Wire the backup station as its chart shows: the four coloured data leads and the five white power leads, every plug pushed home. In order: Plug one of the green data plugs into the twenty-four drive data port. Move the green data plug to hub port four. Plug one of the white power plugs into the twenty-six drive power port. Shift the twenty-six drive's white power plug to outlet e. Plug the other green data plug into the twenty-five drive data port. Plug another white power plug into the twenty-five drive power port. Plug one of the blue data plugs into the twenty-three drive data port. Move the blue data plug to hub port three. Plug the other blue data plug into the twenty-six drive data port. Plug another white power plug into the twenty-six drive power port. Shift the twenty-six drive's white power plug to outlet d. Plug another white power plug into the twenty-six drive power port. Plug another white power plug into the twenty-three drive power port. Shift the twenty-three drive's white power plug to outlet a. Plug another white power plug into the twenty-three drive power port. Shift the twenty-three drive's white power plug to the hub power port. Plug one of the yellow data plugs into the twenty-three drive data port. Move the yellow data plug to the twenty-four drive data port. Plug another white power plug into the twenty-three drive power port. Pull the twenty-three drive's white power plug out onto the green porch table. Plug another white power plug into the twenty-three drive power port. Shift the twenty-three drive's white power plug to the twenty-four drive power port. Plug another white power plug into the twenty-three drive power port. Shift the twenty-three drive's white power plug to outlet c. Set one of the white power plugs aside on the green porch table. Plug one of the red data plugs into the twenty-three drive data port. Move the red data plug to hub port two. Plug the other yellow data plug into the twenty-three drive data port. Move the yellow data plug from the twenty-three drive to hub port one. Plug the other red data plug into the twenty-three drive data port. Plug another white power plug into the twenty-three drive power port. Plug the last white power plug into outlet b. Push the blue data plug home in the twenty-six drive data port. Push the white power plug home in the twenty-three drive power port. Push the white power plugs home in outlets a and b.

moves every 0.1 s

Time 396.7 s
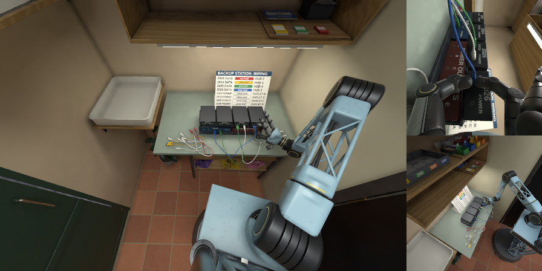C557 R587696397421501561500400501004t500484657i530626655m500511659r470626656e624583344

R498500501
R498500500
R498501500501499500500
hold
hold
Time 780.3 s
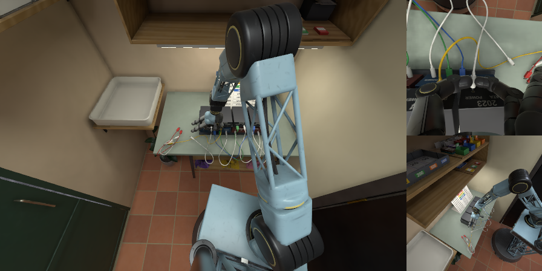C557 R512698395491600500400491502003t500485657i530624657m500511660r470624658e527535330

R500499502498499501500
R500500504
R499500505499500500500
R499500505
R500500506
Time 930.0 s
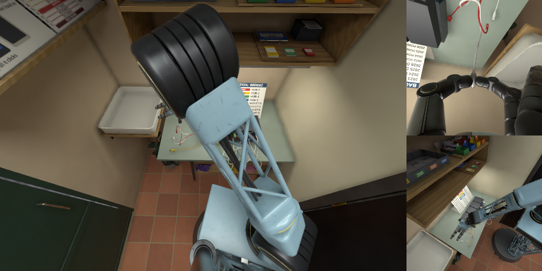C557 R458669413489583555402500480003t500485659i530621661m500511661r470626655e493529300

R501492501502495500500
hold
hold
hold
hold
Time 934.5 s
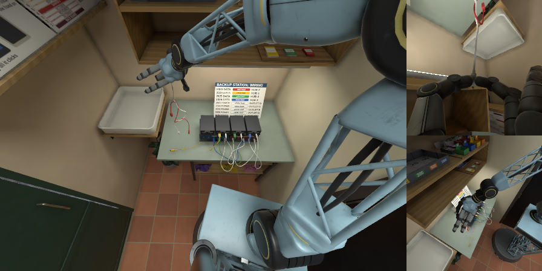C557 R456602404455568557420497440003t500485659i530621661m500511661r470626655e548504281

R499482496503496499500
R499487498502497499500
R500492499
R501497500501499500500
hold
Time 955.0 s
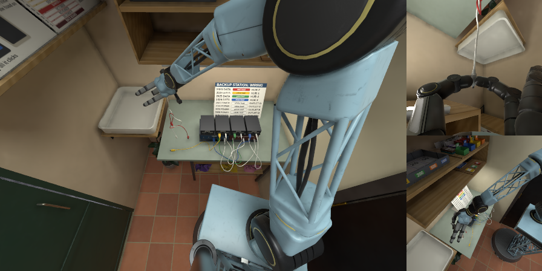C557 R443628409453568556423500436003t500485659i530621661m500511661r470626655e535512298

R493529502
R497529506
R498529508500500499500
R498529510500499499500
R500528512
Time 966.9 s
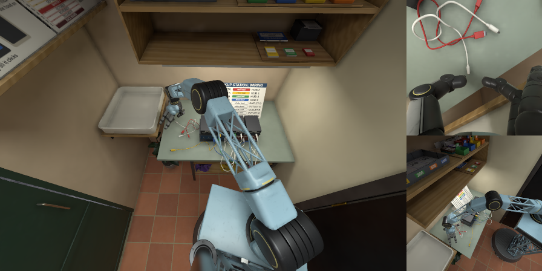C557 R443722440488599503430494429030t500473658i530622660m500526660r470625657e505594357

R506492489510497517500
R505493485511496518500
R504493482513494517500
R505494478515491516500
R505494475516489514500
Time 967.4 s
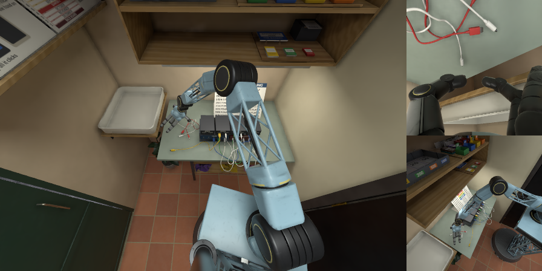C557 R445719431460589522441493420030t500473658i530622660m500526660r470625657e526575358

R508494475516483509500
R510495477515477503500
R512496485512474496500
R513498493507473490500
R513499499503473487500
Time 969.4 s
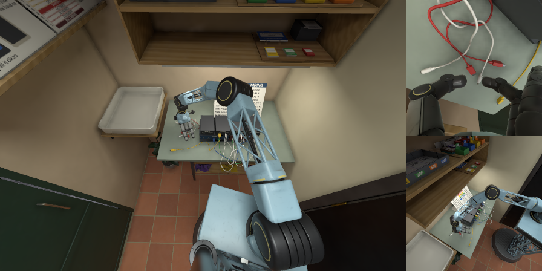C557 R457734423493599488550493414030t500473658i530622660m500526660r470625657e531599367

hold
R500501500
R500503500
R499505500
R499506500500501500500
R499506500
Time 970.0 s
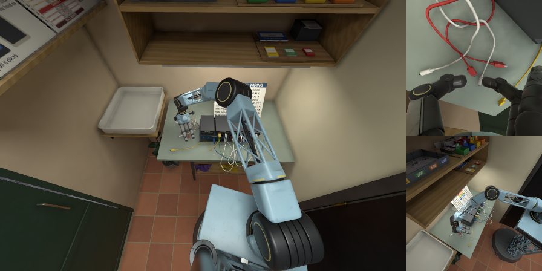C557 R457736423493599488550493414030t500473658i530622660m500526660r470625657e530600367

R499506500
R499506500500501500500
R499505500
R499505500
R499505500
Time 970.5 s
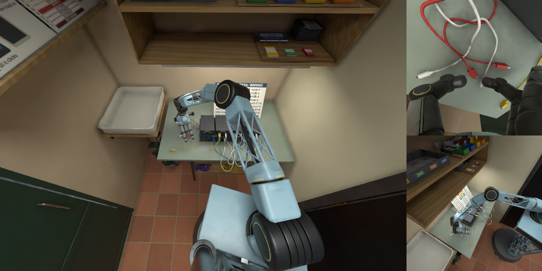C557 R456739423493599488549493413030t500473658i530622660m500526660r470625657e529603367

R499506500500501500500
R499506500
R499506499
R499506500501501500500
R499506500
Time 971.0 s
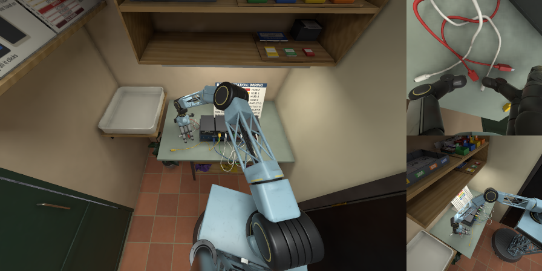C557 R456742423492599488547493412030t500473658i530622660m500526660r470625657e528605367

R499505500
R500505500
R500504500
R501504499
R500504500
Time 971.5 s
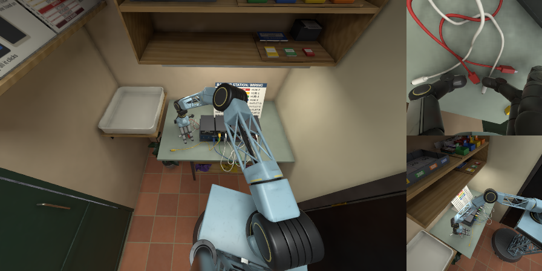C557 R456745423492599488547493412030t500473658i530622660m500526660r470625657e528607368

R501505500
R500505500
R501505500
R500505500
R500505500
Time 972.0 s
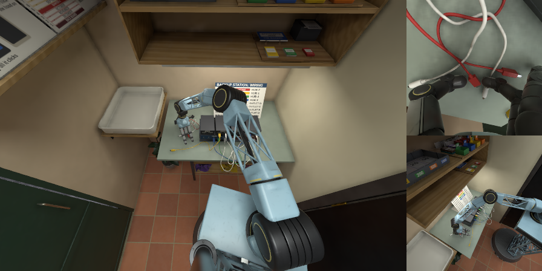C557 R455747423492599489547493412029t500473657i530622660m500526660r470625657e527609368

R500499499
R501499499
hold
hold
hold
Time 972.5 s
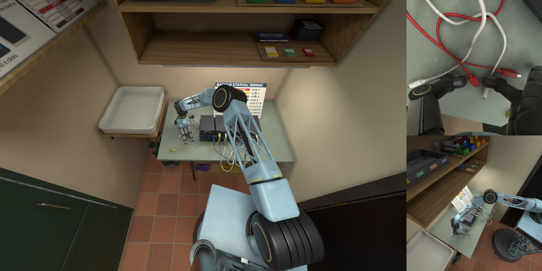C557 R456747423492599488547493412029t500473658i530622660m500526660r470625657e527608368

hold
Rm500499499
Rt500501500i500503497
Rt500504500m500496500
Rt500505500m500496500
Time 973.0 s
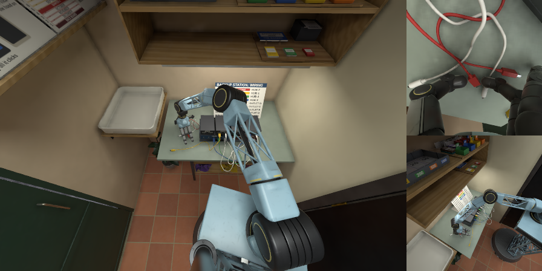C557 R456747423492599488547493412026t500475658i530621660m500524660r470625657e527608368

Rm500496501
Rt500503500m500495500
Rt500503500m500495500
Rt500498500m500499500
Rt500507496i500502498m500487494r500497502
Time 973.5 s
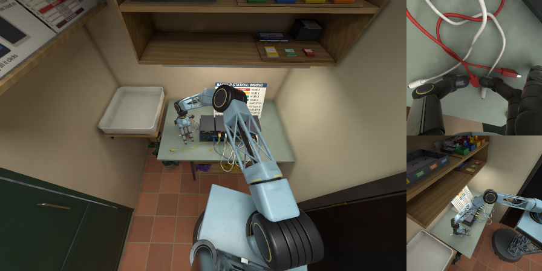C557 R456747423492599488547493412019t500477658i530621661m500520660r470625657e527608368

Rt500514492i500498501m500476486r500494505
Rt500519489i500495504m500471481r500493506
R500501500t500518490i500493505m500474483r500492506
Rt500518490i500495504r500492506
Rt500518490i500496503m500473483r500492506
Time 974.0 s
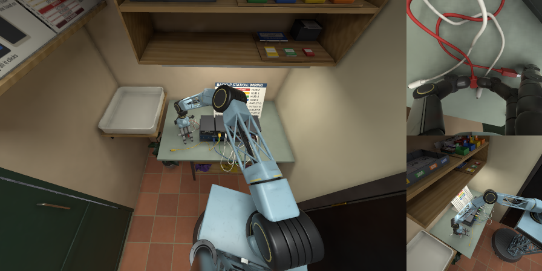C557 R456747423493599488547493412011t500481657i530612668m500515658r470614665e527609368

R500501500500500500500t500519489r500492505
Ri500497502m500472482r500492505
Rt500519489i500497502r500492505
Rm500471481r500492505
Ri500497502r500492505
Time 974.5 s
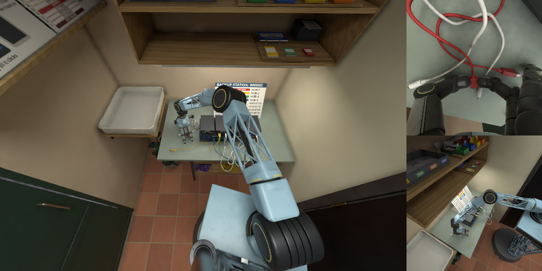C557 R455747423493599488547492412011t500481657i530611668m500515659r470602673e527609368

hold
R500500500500500500500
R500499500t500519489i500497502r500499500
R500497500
R500492500
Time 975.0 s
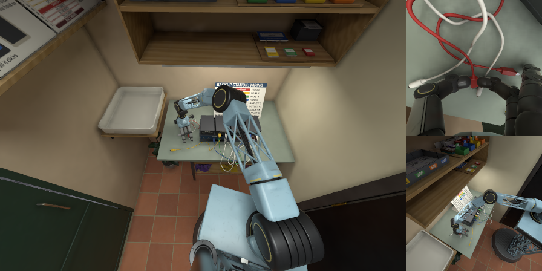C557 R456746423493599487547492412010t500481657i530609670m500515659r470598675e527609368

R500486500t500519488i500498501m500470480r500498501
R500481500
R500478499i500498501r500497501
R500482499i500496502
R500491499
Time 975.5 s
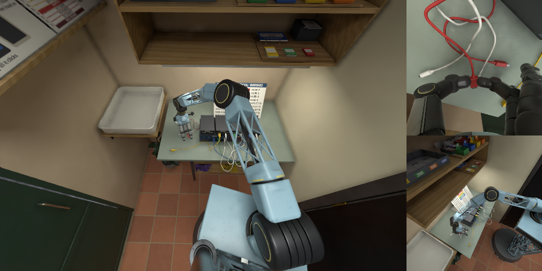C557 R456737423493599488547493412010t500481658i530605672m500515659r470595676e529602367

R500498500500500500500i500496502r500499500
Ri500496502
Ri500501499r500502499
Ri500516489r500515492
Ri500517488r500518490
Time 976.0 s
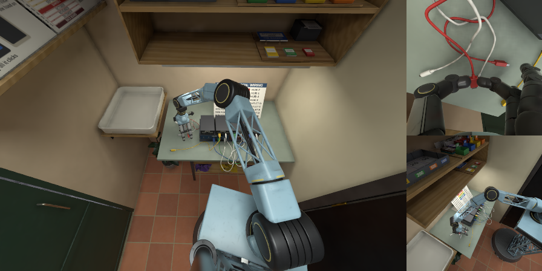C557 R456737423493599488547493412010t500481658i530609669m500515659r470602673e529601367

Ri500517488r500518489
Ri500512490r500517488
Ri500509493r500514490
Rr500511492
Rr500506495
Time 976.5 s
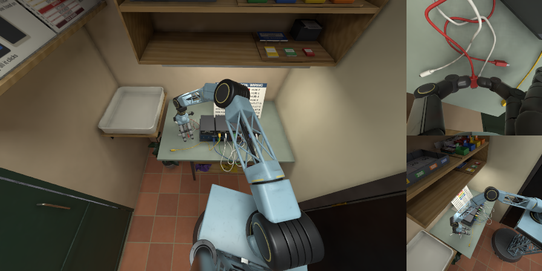C557 R455737423493599488547493412010t500481658i530626655m500515659r470626656e529601367

hold
hold
R499493500501504501500
R498485499502507503500
R497477498502511504500
R497473496502512505500
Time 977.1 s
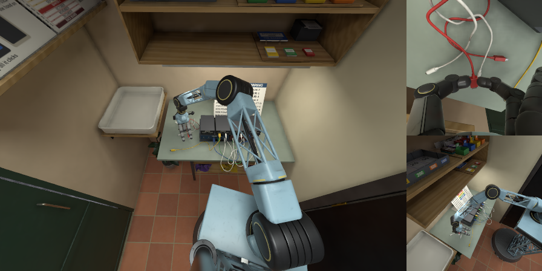C557 R455732423489599491539496408010t500481658i530626656m500515660r470626656e531595366

R495468497503513506500
R495465496503514507500
R495463494503514507500
R497464494503513507500
R497464494503512507500
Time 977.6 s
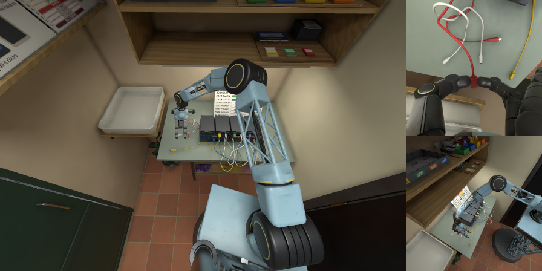C557 R452715420477597501516505401010t500481658i530626656m500515660r470626655e537576361

R498464493502512507500
R498464493502512507500
R498464493503511507500
R499464493503511507500
R499464493502510507500
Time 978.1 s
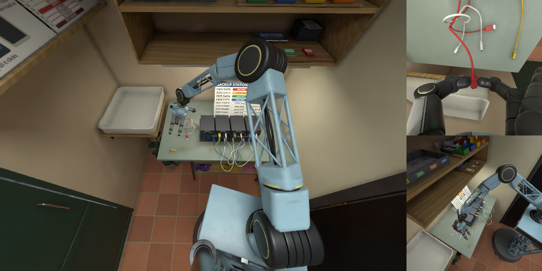C557 R451697417466593512494511401010t500481658i530626656m500515660r470626655e542558352

R499464493502510507500
R500464493503510507500
R500464493503510507500
R499464494502509506500e504471477
R499464495502509506500e503473477
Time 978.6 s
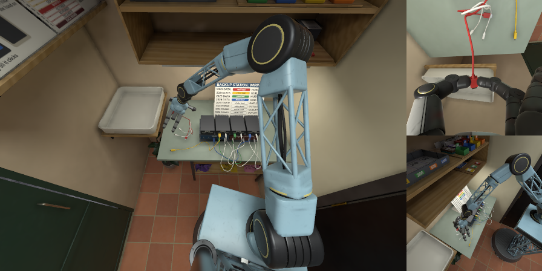C557 R450678414459588523474513404010t500481658i530626656m500515660r470626655e545542341

R498464495502509507500e504474476
R499464495502509507500
R499463496502509507500
R499464497502508506500
R498464497501508506500
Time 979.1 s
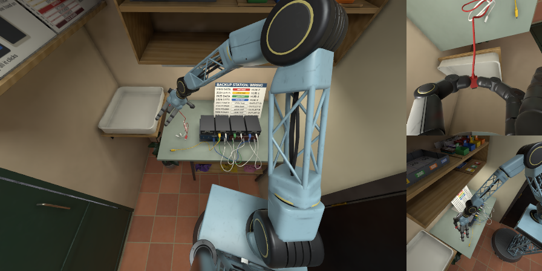C557 R449659412453582534457513410010t500481658i530626656m500515660r470626655e547529328

R498464498501508506500
R499464499501508506500
R499464499502508506500
R498463499501508506500
R497464499501508506500
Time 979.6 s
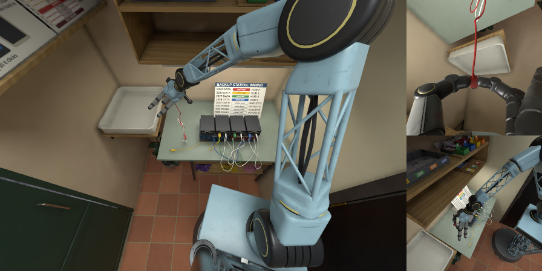C557 R448641412450576543444509418010t500481658i530626656m500515660r470626655e548520316

R498464500501508505500
R498464500501508505500
R498463499501507505500
R498463499501507504500
R498464499500507504500
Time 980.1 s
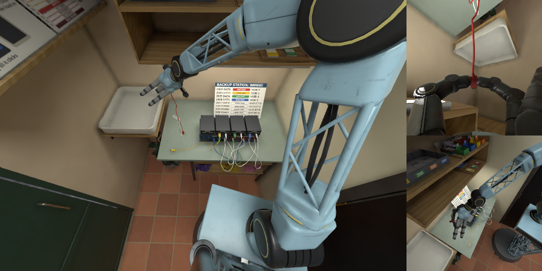C557 R447622412450570550432504427010t500481658i530626656m500515660r470626655e547513303

R497465498500507504500
R499468499500507503500
R499471499501506502500
R498475498501505502500
R499481498500504501500
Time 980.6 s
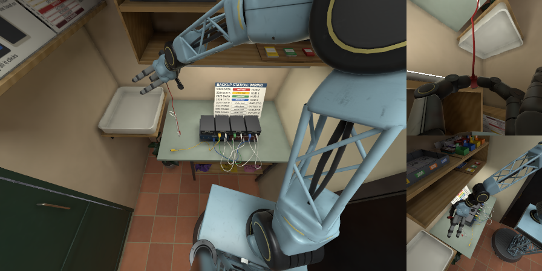C557 R446606411452567556424501434010t500481658i530626656m500515660r470626655e544508292

R500485499500503501500
R500492499
hold
hold
hold
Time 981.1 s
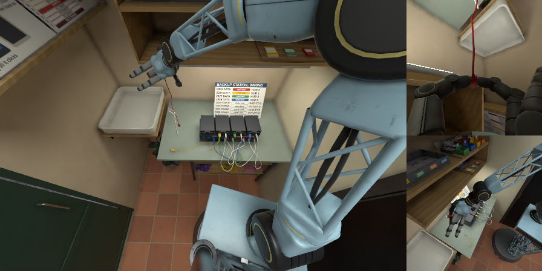C557 R446602411453567557423500437010t500481658i530626656m500515660r470626655e543507289

hold
hold
hold
hold
hold
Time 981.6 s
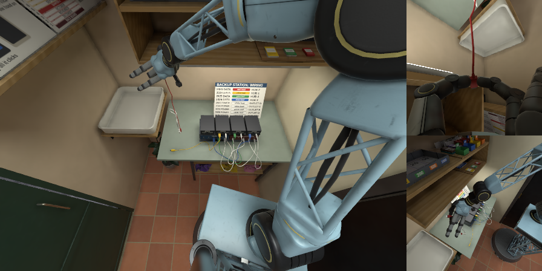C557 R446603411453567557423500436010t500481658i530626656m500515660r470626655e543507289

hold
hold
hold
hold
hold
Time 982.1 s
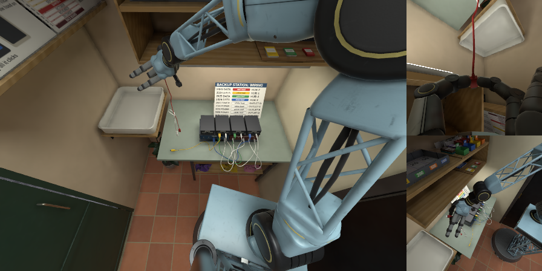C557 R446603411453567557423500436010t500481658i530626656m500515660r470626655e543507289

hold
hold
hold
hold
hold
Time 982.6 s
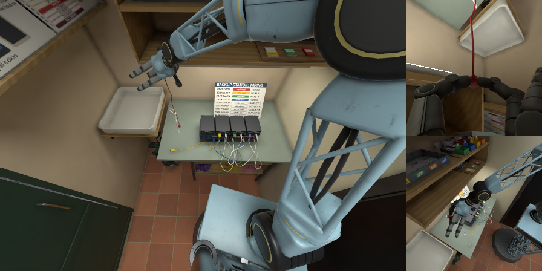C557 R446603411453567557423500436010t500481658i530626656m500515660r470626655e543507289

hold
hold
hold
hold
hold
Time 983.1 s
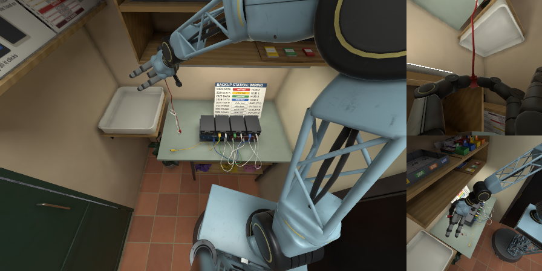C557 R446603411453567557423500436010t500481658i530626656m500515660r470626655e543507289

hold
hold
hold
hold
hold
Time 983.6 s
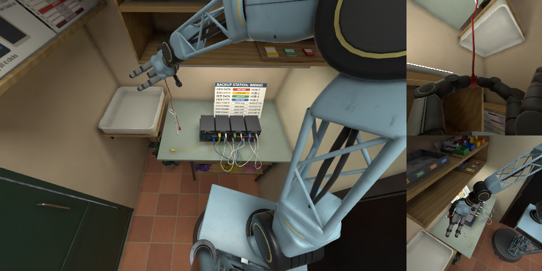C557 R446603411453567557423500436010t500481658i530626656m500515660r470626655e543507289

hold
hold
hold
hold
hold
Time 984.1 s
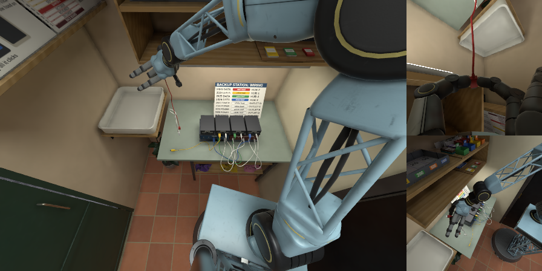C557 R446603411453567557423500436010t500481658i530626656m500515660r470626655e543507289

hold
hold
hold
hold
hold
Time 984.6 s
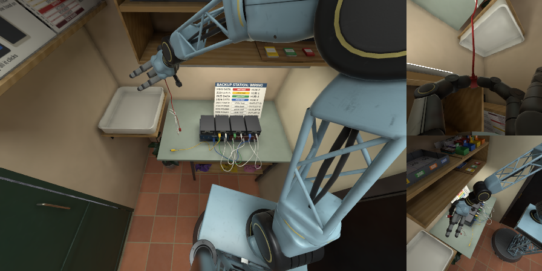C557 R446603411453567557423500436010t500481658i530626656m500515660r470626655e543507289

hold
hold
hold
hold
hold
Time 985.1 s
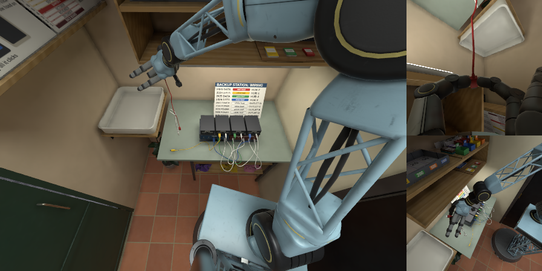C557 R446603411453567557423500436010t500481658i530626656m500515660r470626655e543507289

hold
hold
hold
hold
hold
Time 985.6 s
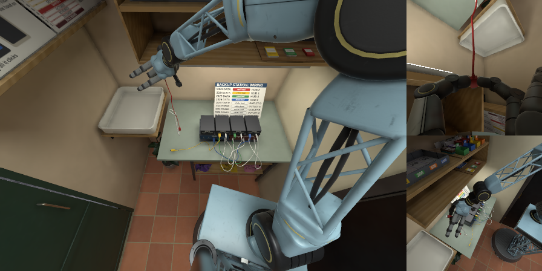C557 R446603411453567557423500436010t500481658i530626656m500515660r470626655e543507289

hold
hold
hold
hold
hold
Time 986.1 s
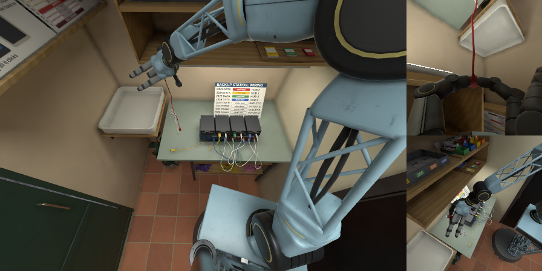C557 R446603411453567557423500436010t500481658i530626656m500515660r470626655e543507289

hold
hold
hold
hold
hold
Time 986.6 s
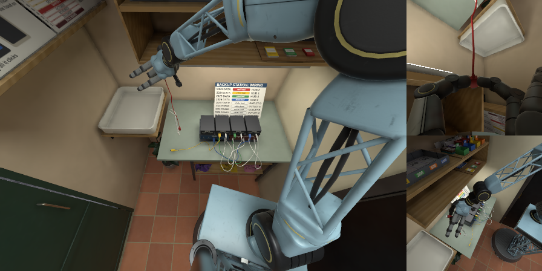C557 R446603411453567557423500436010t500481658i530626656m500515660r470626655e543507289

hold
hold
hold
hold
hold
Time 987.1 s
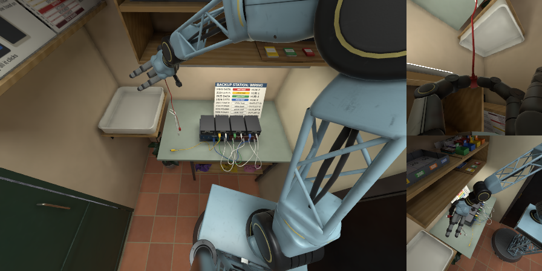C557 R446603411453567557423500436010t500481658i530626656m500515660r470626655e543507289

hold
hold
hold
hold
hold
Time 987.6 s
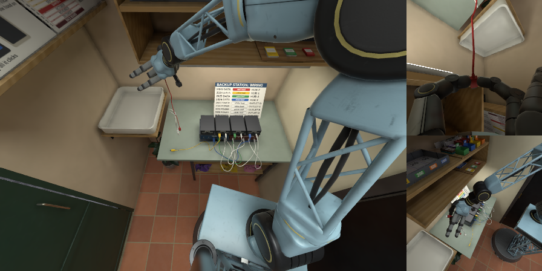C557 R446603411453567557423500436010t500481658i530626656m500515660r470626655e543507289

hold
hold
hold
hold
hold
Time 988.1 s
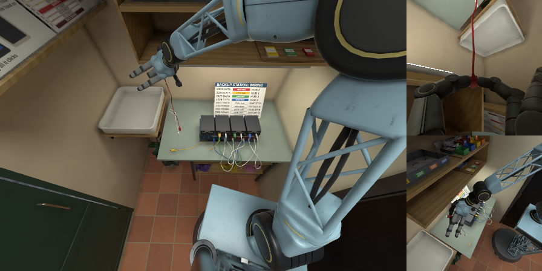C557 R446603411453567557423500436010t500481658i530626656m500515660r470626655e543507289

hold
hold
R500480500e500497491
R500471500
R500511499
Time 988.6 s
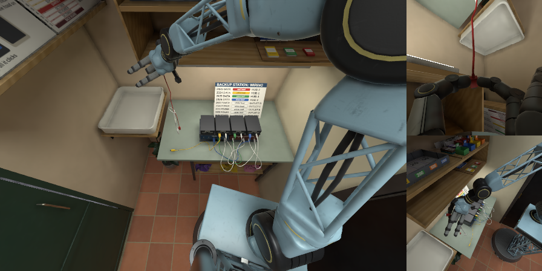C557 R446596411453567558423500436010t500481658i530626656m500515660r470626655e543506286

R501558500
R500523503
R499459501
R503477495
R504539495
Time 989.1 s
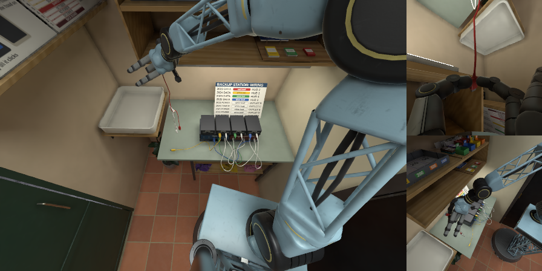C556 R446598411453566558423500437007t500484656i530626656m500514661r470626655e543506289

R499523505
R496463505
R503477494
R508538491
R505526503e491504508
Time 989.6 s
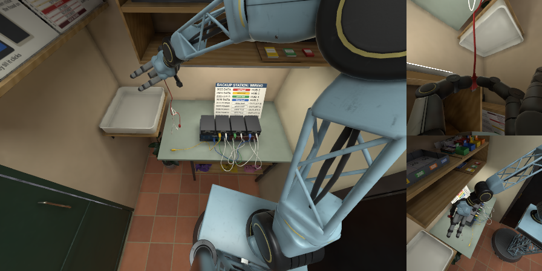C556 R446606411453567558423500437007t500484656i530626656m500514661r470626655e541508293

R494465506
R497443495
R507470492m500475482
R508498501
hold
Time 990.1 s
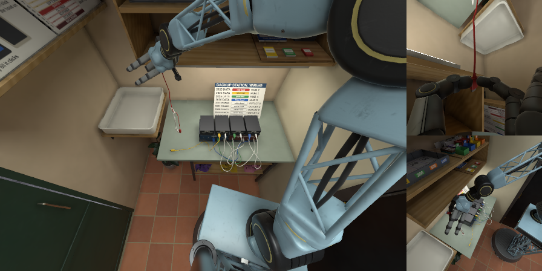C557 R446594410453567558423500436007t500485656i530626656m500514661r470626655e542506286

hold
hold
hold
hold
hold
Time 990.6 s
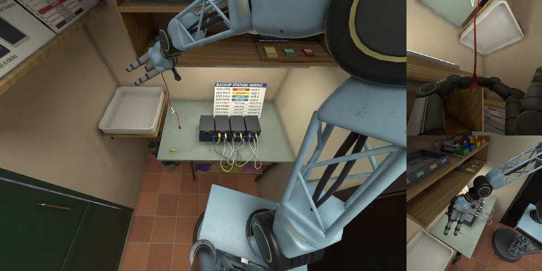C557 R446595410453567557423500436007t500485656i530626656m500514661r470626655e544506286

hold
hold
R501499500
hold
hold
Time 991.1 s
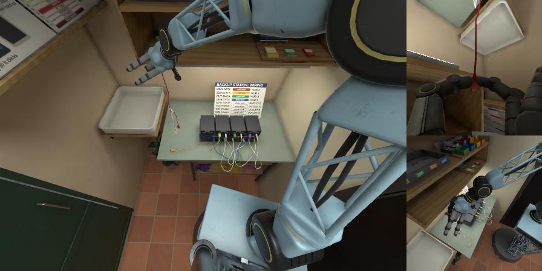C557 R446595410453567557423500436007t500485656i530626656m500515661r470626655e544506286

hold
hold
hold
hold
hold
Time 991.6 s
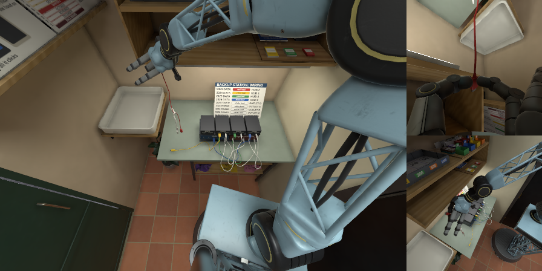C557 R446595411453567557423500436007t500485656i530626656m500514661r470626655e544506286

hold
hold
hold
hold
hold
